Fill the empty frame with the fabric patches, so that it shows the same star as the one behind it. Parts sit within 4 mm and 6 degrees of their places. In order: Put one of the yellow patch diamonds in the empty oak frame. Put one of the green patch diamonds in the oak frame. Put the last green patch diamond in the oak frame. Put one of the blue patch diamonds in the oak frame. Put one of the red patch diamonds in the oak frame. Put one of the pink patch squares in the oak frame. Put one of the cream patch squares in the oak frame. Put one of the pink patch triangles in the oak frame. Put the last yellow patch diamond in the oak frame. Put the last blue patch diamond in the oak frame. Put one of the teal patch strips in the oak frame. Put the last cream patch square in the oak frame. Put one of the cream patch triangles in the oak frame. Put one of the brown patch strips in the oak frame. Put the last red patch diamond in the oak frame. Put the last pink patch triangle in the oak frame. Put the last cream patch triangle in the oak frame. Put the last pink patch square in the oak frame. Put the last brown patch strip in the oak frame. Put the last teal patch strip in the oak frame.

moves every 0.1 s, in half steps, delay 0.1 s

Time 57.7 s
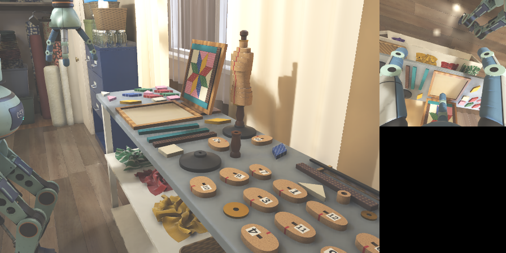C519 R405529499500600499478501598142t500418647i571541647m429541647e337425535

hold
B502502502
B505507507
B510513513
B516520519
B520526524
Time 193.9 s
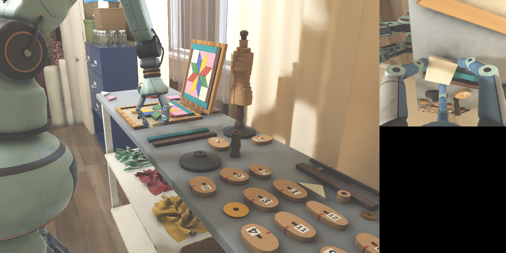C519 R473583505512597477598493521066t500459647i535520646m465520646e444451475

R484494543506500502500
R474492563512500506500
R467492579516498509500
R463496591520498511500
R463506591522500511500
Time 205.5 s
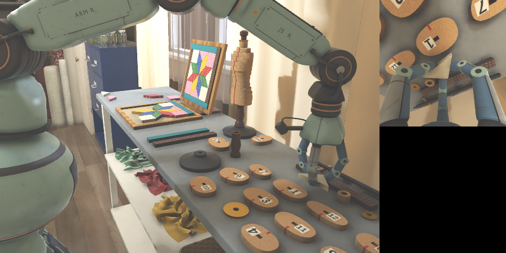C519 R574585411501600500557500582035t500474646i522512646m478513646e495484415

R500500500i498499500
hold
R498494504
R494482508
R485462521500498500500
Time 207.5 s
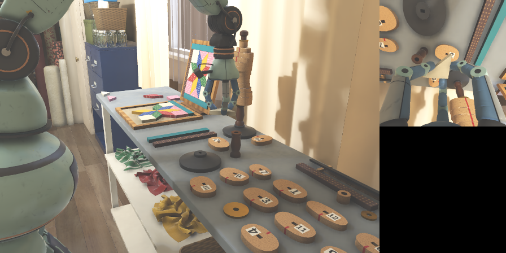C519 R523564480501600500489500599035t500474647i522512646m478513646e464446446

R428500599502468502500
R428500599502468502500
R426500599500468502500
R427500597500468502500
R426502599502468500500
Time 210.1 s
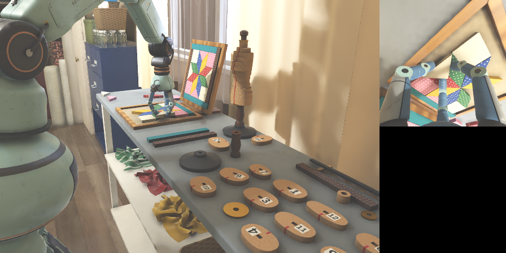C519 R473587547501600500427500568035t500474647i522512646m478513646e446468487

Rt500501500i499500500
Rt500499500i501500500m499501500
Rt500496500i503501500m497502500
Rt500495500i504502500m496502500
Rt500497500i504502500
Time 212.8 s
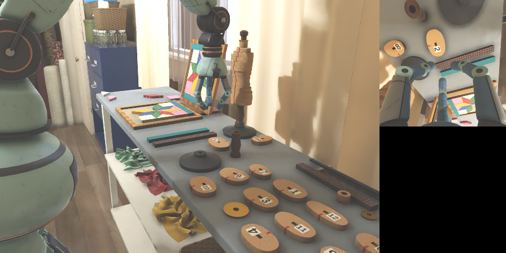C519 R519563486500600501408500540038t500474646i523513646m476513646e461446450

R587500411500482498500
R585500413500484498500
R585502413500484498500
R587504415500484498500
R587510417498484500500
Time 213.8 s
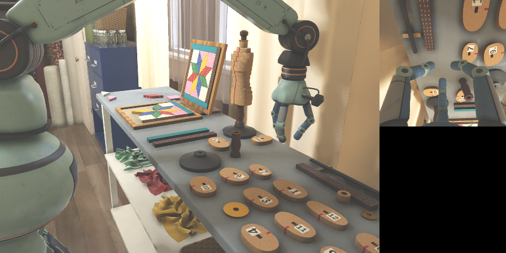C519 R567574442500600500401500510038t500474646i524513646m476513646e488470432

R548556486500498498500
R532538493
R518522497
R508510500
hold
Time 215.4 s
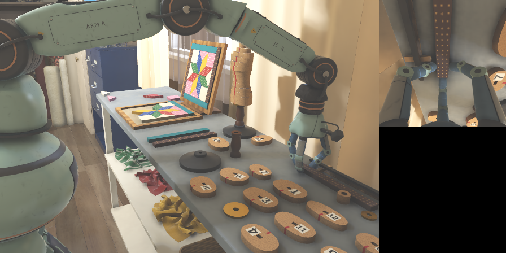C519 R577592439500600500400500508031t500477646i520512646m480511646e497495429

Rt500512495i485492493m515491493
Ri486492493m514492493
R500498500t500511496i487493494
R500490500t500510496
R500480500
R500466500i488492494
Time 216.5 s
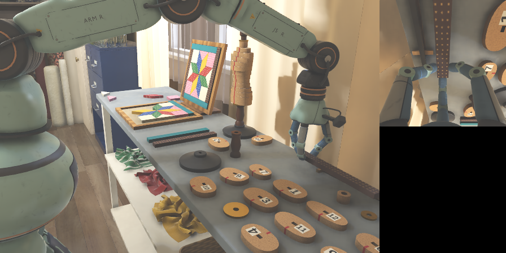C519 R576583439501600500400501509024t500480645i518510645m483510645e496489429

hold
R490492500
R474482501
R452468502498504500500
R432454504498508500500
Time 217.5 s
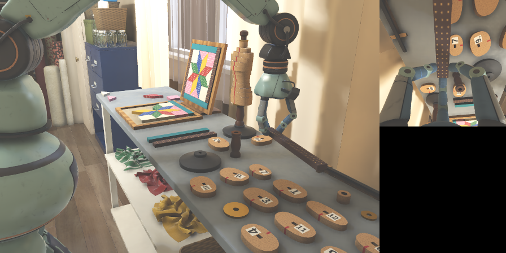C519 R551567444502600499404502528024t500480645i518510645m483510645e479456432

R425488589500538504500
R429496597500538502500
R432500599500538502500
R432500599500538502500
R434500600500538502500
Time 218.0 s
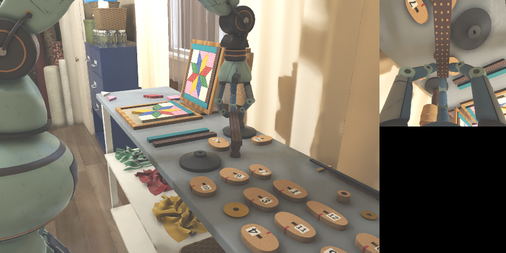C519 R530564468501600499420501560024t500480645i518510645m483510645e467447443

R436500598500538502500
R435500596500538502500
R434500598500538500500
R434500598500540500500
R433500596500538502500
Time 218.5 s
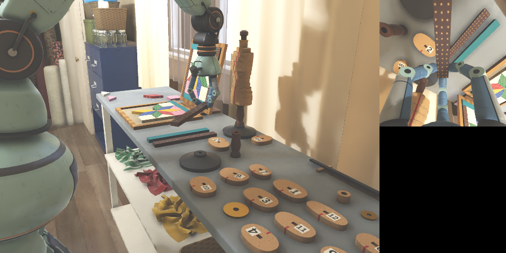C519 R511564496500600498447502585024t500480645i518510645m483510645e459446455

R436502598502538502500
R440508602502540500500
R450518604500538500500
R472534605500538500500
R494550602502536502500
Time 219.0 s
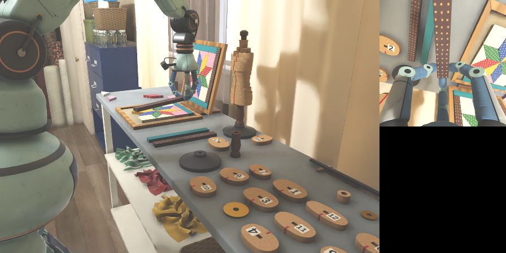C519 R495565524500600499481501598024t500480645i518510645m483510645e453452469

R513562590502528502500
R529566573502520500500
R530558559502512500500i488491494m511493495
R526546543502506500500
R519530527
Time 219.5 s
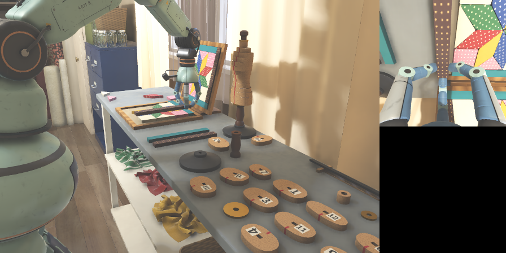C519 R498581548499600499505501600024t500480645i518510645m483510645e457476485

R515518517
R508508508
hold
hold
R504502500
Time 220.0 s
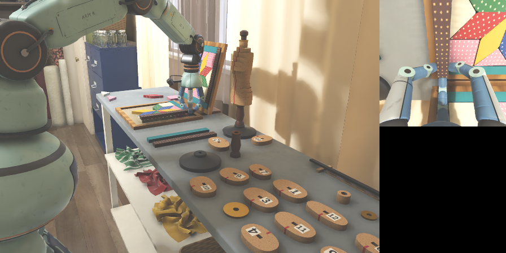C519 R501586552499600499506501600024t500480645i518510645m483509645e458484488

R508506502500502500500
R508506502
R506506502500502500500
R504504502500502498500
R500506502502500496500
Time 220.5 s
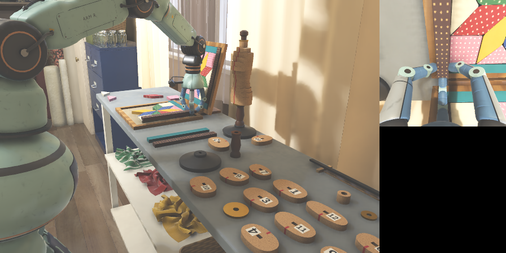C519 R502587552499600499508501600024t500480645i518510645m483509645e459486488

hold
R498500502502500498500
R498500500502500496500
R498500500504500492500t500508496i491494495m508495496
Rt500503499i497498499m503498499
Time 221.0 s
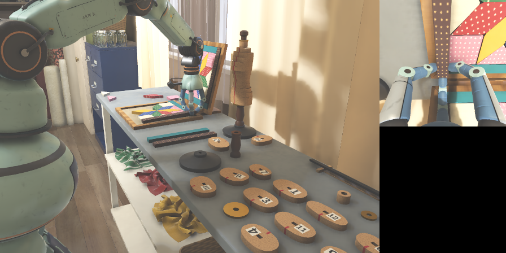C519 R502588553503600502507498600024t500480645i518510645m483509645e458485488

Rt500499500i501500500m499501500
Rt500497500i503502500m497502500
Rt500495500i504502500m496502500
Rt500494500i505504500m493504500
Rt500495501i504503501m494503501
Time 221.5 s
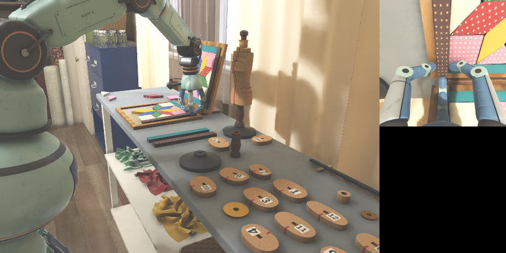C519 R502588553505600502507497600032t500475645i521512645m480511645e458483488

Ri503502501m496503501
Rt500498501i502501501
Rm499501501
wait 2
R498490498
R494480496
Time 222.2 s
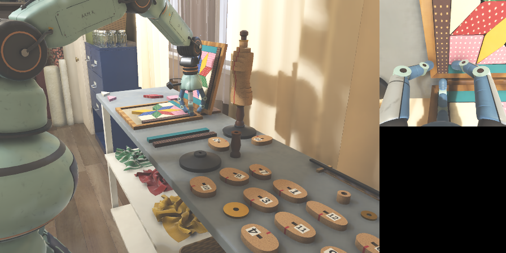C519 R502587553505600502507497600043t500471647i525514646m475515647e458483488

R480470489
R465464483
R459470479
R459482479
R471490485
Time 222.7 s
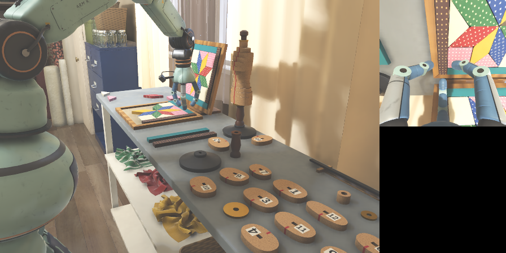C519 R494580549505600503507497600043t500471647i525514646m475515647e454472485

R484494491
R492498496
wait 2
R500500500
hold
B500501500
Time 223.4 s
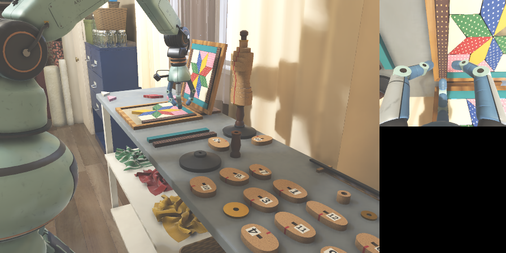C519 R491579547505600502507497600043t500471647i525514646m475515647e452467483

B500504500
B500507500
B500510500
B500513500
B500516500
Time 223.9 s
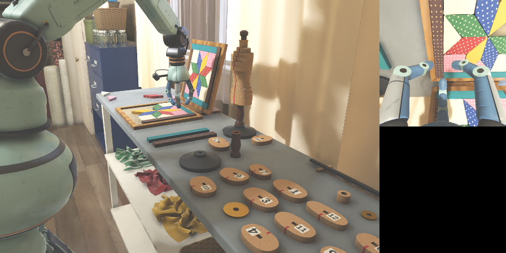C519 R489579550505600502507497600043t500471647i525514646m475515647e451467486

B500518500
B501520500
B501523500
B500525500
B500527500
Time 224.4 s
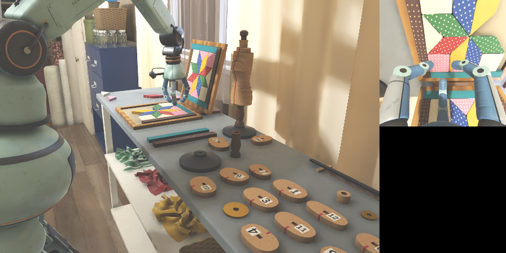C519 R485579560505600502507497600043t500471647i525514646m475515647e446467495

B500529500
B501531500
B501533500
B500534500
B500536500
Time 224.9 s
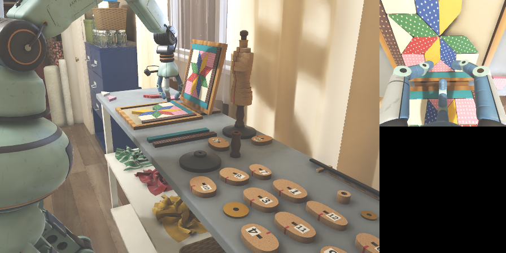C519 R477579576505600502507497600043t500471647i525514646m475515647e439467510

B501537500
B501537500
B500537500
B500539500
B501539500
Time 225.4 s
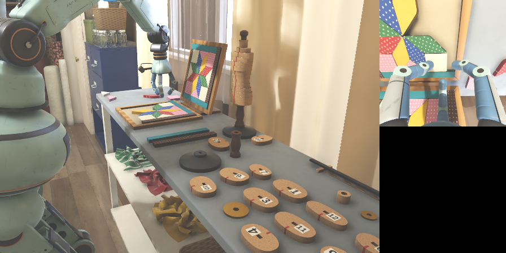C519 R468579594505600502507497600043t500471647i525514646m475515647e430467529

B501539500
B500539500
B500539500
B501538500
B501537500
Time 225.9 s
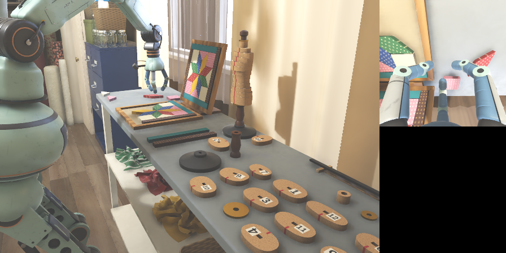C519 R459579614505600502507497600043t500471647i525514646m475515647e421467548

B501536500
B500535500
B500534500
B500532500
B501530500
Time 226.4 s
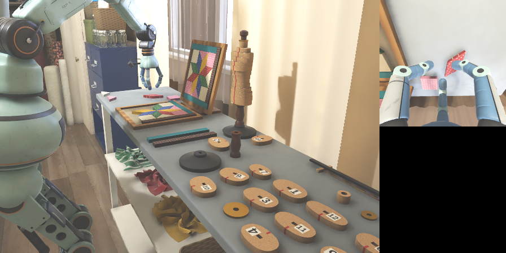C519 R450579631505600502507497600043t500471647i525514646m475515647e412467566

B501528500
B500526500
B500524500
B500522500
B500520500
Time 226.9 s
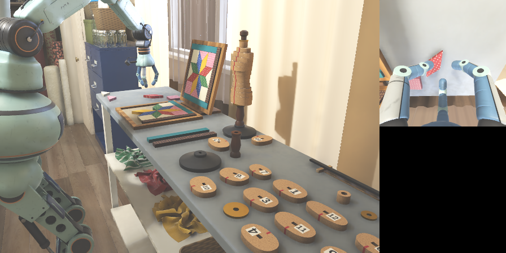C519 R444579645505600502507497600043t500471647i525514646m475515647e406467580

B500517500
B501514500
B501511500
B500508500
B500505500
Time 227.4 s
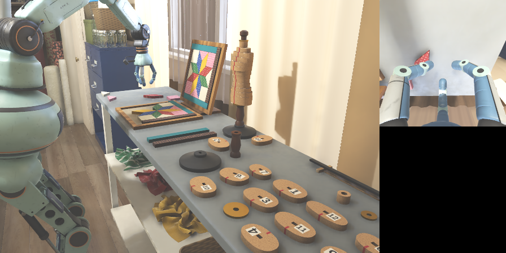C519 R441579652505600502507497600043t500471647i525514646m475515647e402467588

hold
hold
R508502492t500498500i502501500m498501500
R517504481t500493500i507504500m493504500
R531510467498502502500t500493500
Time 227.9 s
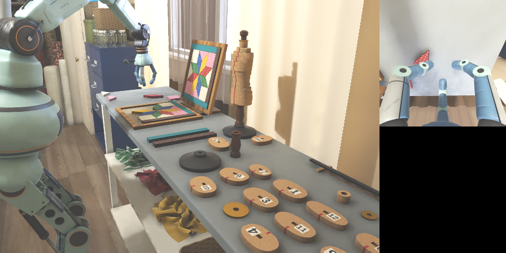C519 R442579651505600502507497600045t500470647i526515646m474515647e402467589

R540516456496504506500i505503500
R540520456496502506500m498501500
R533520465498502504500
R521518475
R513514484
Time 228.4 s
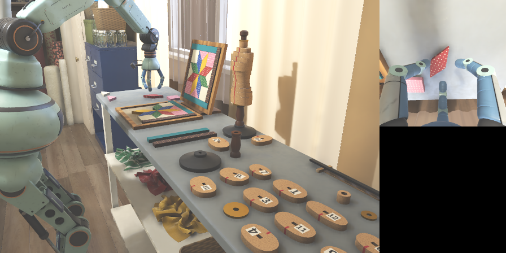C519 R451584641501600500510500600058t500463647i532518646m468519647e408469585

hold
hold
hold
hold
R500508500
R502516502
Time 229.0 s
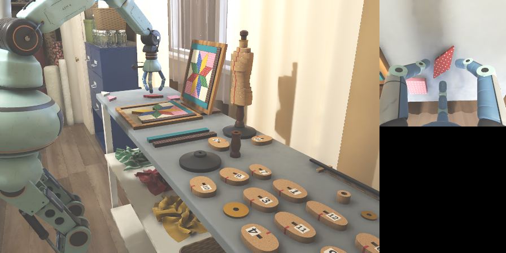C519 R452585640501600500510500600058t500463647i532518646m468519647e410470584

R502524502498498500500
R500530502t500504500i497498500m503498500
R500526502t500503499m503498499
R502516502t500503500m503498500
Rt500502499i497499499m503498499
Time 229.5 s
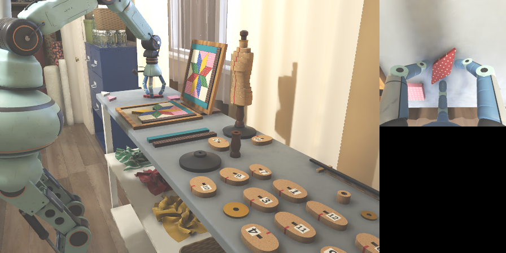C519 R452591640501600499509501600053t500466647i530517646m470518647e411475586

Rt500499500i499500500m500500501
Rt500502500i497499500m502499500
Rt500504501i497498501m503498501
Rt500502500i498499500m503498499
Rt500502500i498499500m502499500
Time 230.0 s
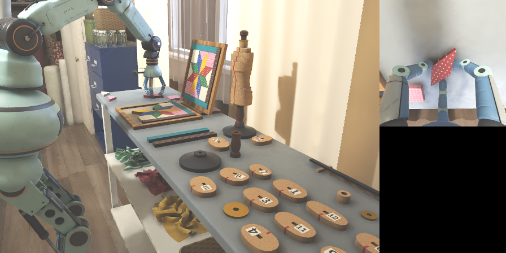C519 R452592640501600499509501600046t500469647i527516647m473516647e411475587

Rt500502499i497498499m503498499
Rm502499499
R500498500m503498499
R500484500
R500470500
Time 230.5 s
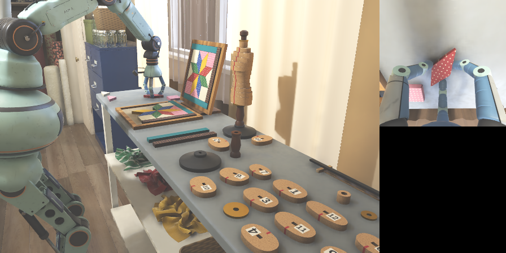C519 R452591640501600499509501600045t500469646i526515647m474515646e411475587

R498468500
R498474500
R500484500
hold
hold
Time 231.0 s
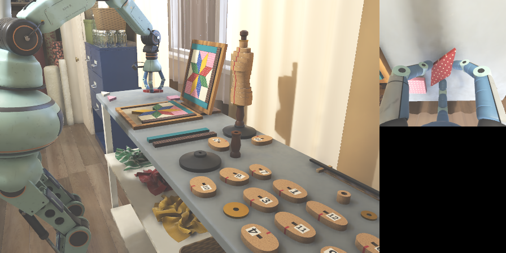C519 R452585640501600499509501600045t500469646i526515647m474515646e410471585

hold
R501496486
R503492468500502500500
R504488440500512500500
R503486412500524500500
R504486392500534500500
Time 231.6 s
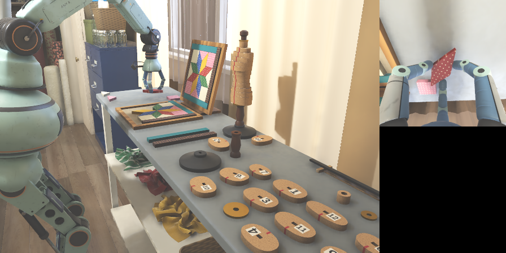C519 R453583630501600499515500599045t500469646i526515647m474515646e410466581

R506490382500540500500
R506496378500542502500
R506502378500544502500
R506506380498542500500
R506510386498538500500
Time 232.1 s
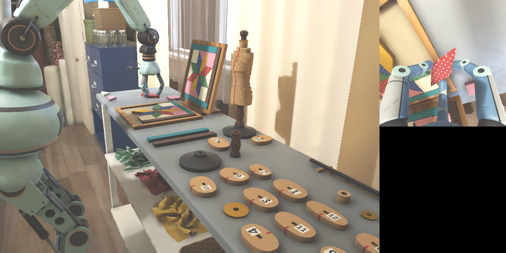C519 R454582598500600501551499586045t500469646i526515647m474515646e412452565

R505514406498528500500i498497499m501499500
R503514428498516500500
R502510452
R501506472500502500500
R500504488
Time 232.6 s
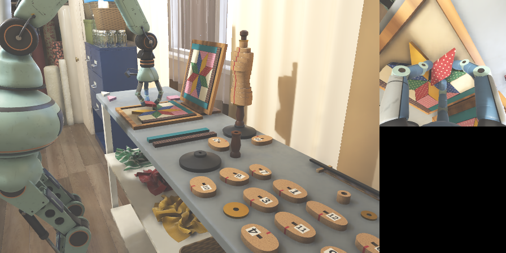C519 R455585577500600500566500575045t500469646i526515646m474515647e415448554

R500502496
hold
hold
R498504502
R498506502
R498506500
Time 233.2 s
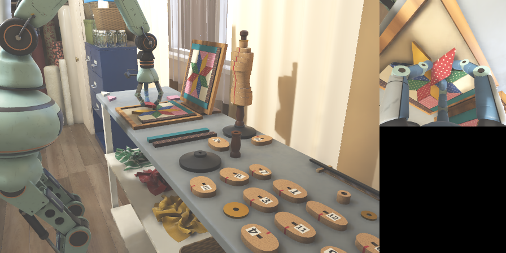C519 R455585576500600500566499575045t500469646i526515646m474515647e415448554

R498506500
R498506500
R500506500t500503499i498499499m501498499
R502506498
R504502498500502498500
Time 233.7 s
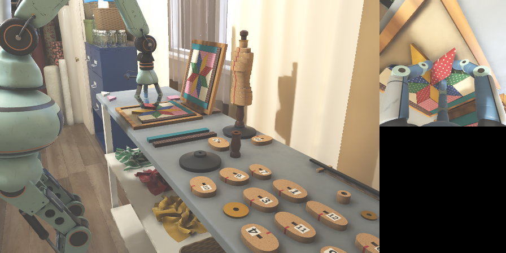C519 R454587576500600500566500575045t500469646i526515646m474515647e416449554

R504500498
R502500496t500502500
Rt500501500i499499500m501500500
Rt500499500i501501500m499501500
Rt500497500i503502500m497502500
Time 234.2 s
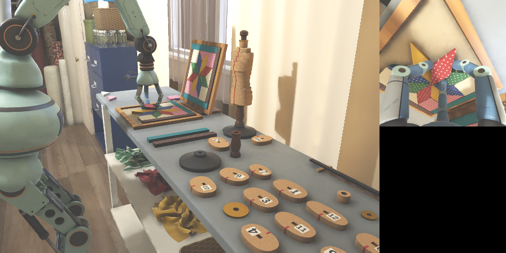C519 R455588575501600500567499574045t500469647i526515646m473515646e416450554

Rt500496500i504502500m496502500
Ri504502500m496502500
Rt500498500
Rt500499500i502501500
Rt500499500
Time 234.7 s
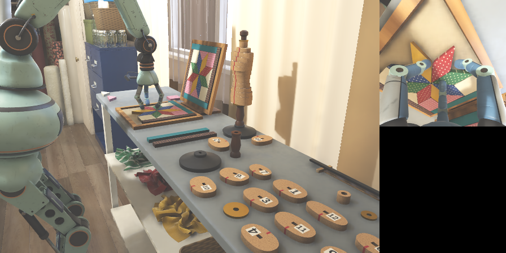C519 R455588575501600500567499574055t500465647i531518646m469518646e416450554

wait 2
R496488506
R487476515t500505500i496498500m504498500
R463474535500504500500
R440478558498508502500t500505500
R425484577498516502500t500501500i499499500
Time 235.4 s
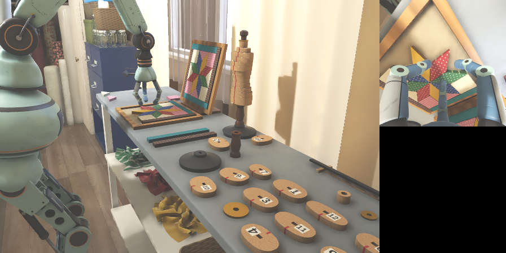C519 R451584579501600500568499573050t500467647i529517646m471517646e412447555

R415492585500524500500t500502499i498498499m503499499
R411496587500528500500t500502500i499499500m502499500
R411498589500528500500i498499500
R411500589502528500500m501499500
R411502589502528502500t500499500i500500501m500500501
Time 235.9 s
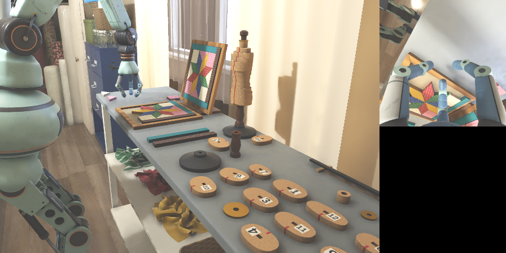C519 R429581602501600499582500557044t500471646i527515646m474515646e400444567

R413506585500526502500
R419512579500524502500
R432514567502518500500
R450514552502510500500
R465510535
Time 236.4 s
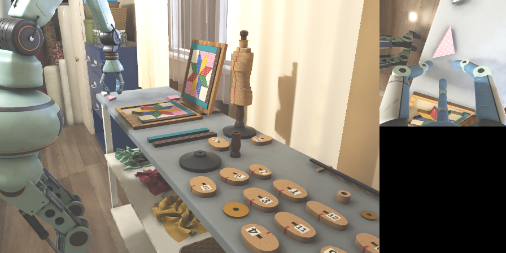C519 R406583624501600499593499538045t500470646i527515647m474515647e389448580

R481506519
R492502508
hold
hold
R500500500
R500502500
